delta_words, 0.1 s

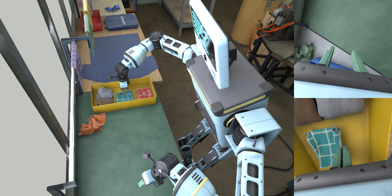R -152 1045 984, 0 100 -4, -23 3 97, 3. L 10 923 306, -38 92 -1, 82 35 45, 49. Base. Camera 1086, 1 75 66, 100 -2 0

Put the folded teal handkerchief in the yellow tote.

R left 3 down 8 away 16 tipaway 2 open 3 L right 0 B500500500
